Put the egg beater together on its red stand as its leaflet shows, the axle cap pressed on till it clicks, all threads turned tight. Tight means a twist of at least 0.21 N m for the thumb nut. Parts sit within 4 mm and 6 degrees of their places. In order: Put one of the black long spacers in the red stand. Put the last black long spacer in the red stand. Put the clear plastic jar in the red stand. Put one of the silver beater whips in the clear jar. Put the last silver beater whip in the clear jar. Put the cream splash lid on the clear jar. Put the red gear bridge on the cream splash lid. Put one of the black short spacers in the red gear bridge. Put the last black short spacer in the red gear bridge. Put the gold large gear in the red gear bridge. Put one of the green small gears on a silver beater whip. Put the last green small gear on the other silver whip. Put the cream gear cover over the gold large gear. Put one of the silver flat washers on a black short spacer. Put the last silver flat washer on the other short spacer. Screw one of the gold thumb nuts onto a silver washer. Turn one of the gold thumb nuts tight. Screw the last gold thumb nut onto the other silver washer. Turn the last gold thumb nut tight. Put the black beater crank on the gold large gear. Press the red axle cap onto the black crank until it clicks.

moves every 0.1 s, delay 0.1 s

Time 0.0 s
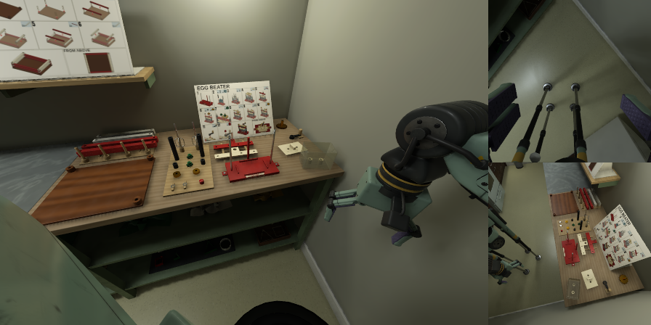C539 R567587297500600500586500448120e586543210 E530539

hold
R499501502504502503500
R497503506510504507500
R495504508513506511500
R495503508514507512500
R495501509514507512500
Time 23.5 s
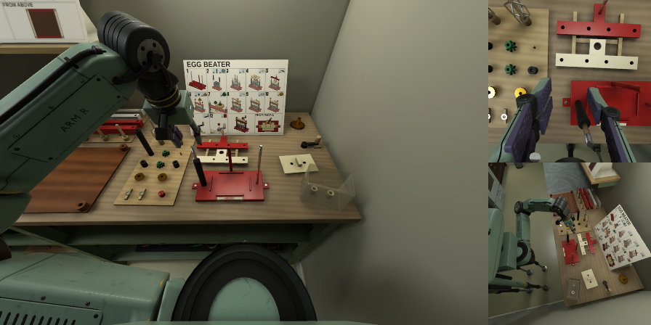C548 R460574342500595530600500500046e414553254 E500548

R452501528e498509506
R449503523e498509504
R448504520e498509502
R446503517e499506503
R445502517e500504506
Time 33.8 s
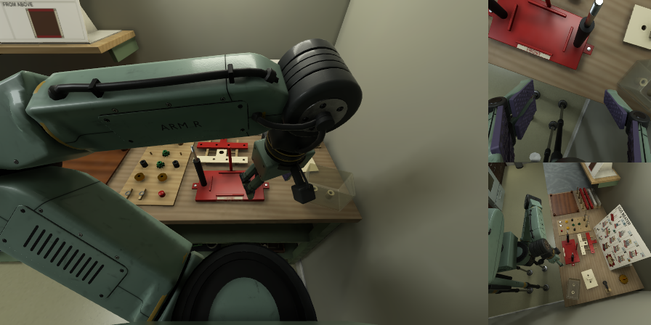C548 R517578301495597522593496538092e430532279 E500548

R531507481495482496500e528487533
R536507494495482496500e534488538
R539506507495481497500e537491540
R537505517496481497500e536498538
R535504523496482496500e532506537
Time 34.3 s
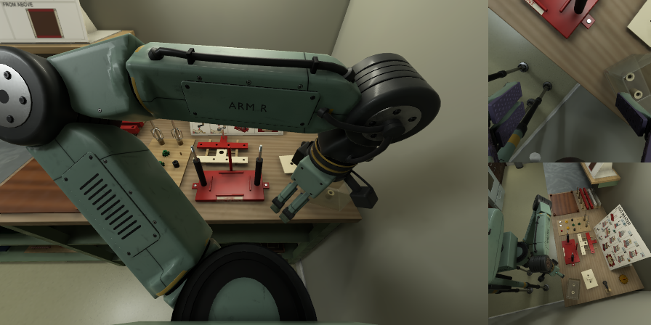C548 R534581297494599512574496567112e446525295 E500548

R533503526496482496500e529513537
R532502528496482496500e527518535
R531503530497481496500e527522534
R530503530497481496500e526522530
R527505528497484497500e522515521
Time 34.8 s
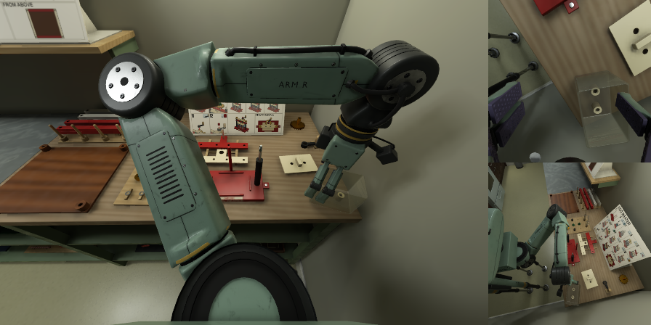C548 R551583311497600503546499589112e462532314 E500548

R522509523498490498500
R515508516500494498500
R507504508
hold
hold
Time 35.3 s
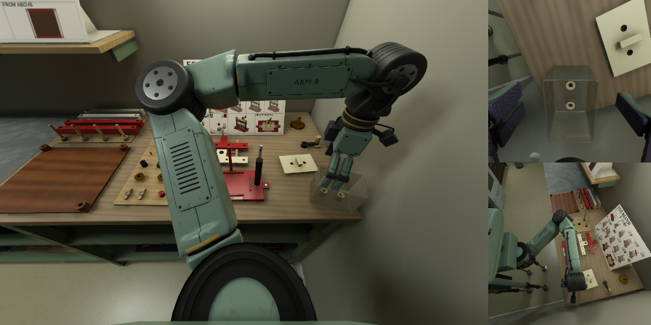C548 R560585320500600500533500594112e470536321 E500548

hold
R507500498
R514499496500499500500
R518499496
R517501496500499500500
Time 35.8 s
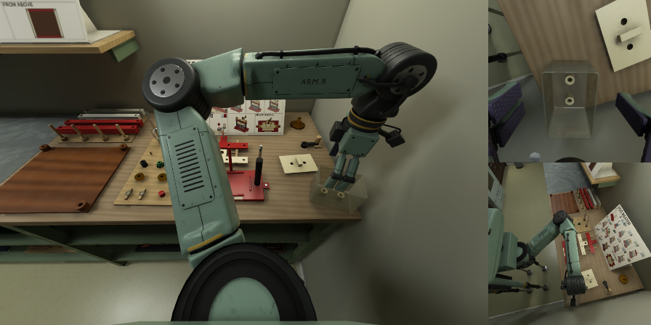C548 R564585319500600500532500595112e473535322 E500548

R510501497
hold
hold
R500500500
R500503500
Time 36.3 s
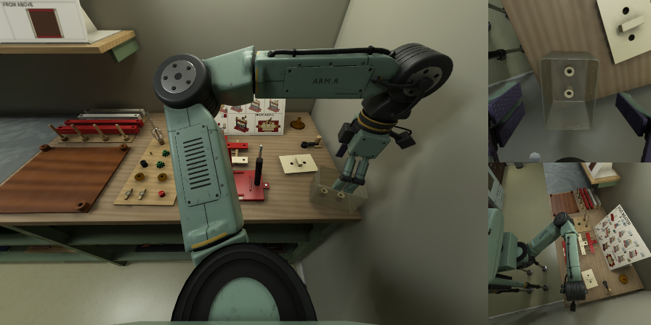C548 R567585318500600500532500595112e478534323 E500548

R500516500500501500500
R500529500
R500531500500501500500
R500525500
R500513500e500502501
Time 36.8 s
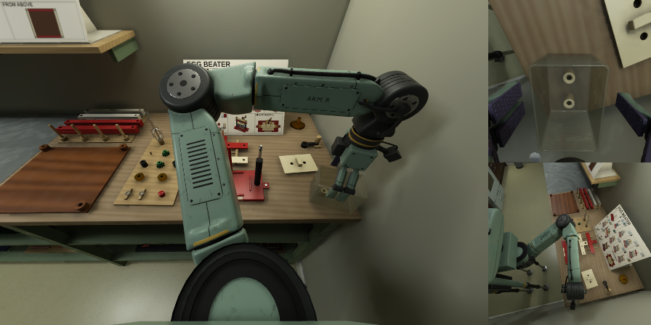C548 R567597318500600500533500594112e477538325 E500548

hold
hold
R500500500500500500461
hold
hold
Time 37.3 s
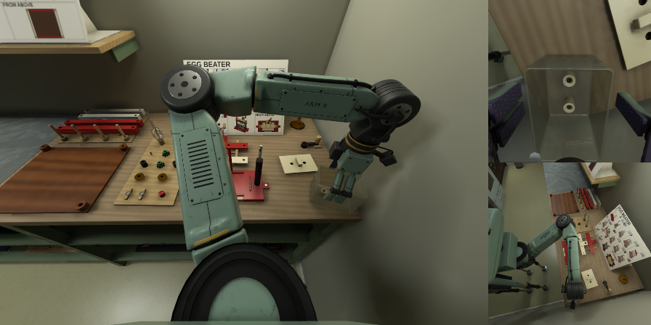C548 R567599318500600500533500594110e477539325 E500548

hold
hold
hold
hold
hold
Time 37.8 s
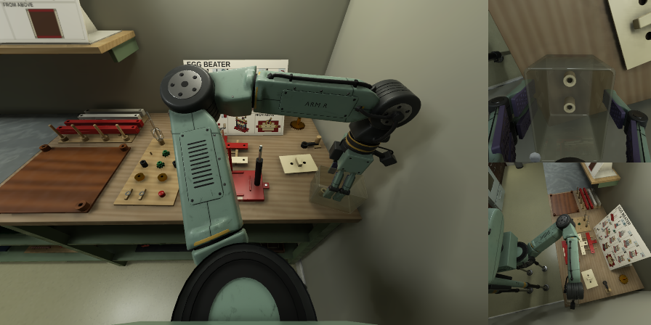C548 R567599318500600500533500594085e477539325 E500548

hold
hold
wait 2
R500496500
R498491500
R489484498500499500500
